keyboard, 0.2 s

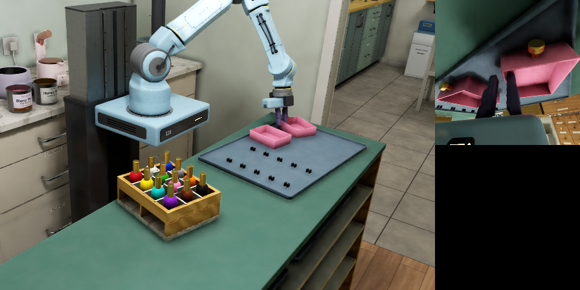R 283 606 1597, 12 97 -23, 88 0 48, 16. Base. Camera 1524, 3 41 91, 100 -7 0

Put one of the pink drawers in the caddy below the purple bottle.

> x16
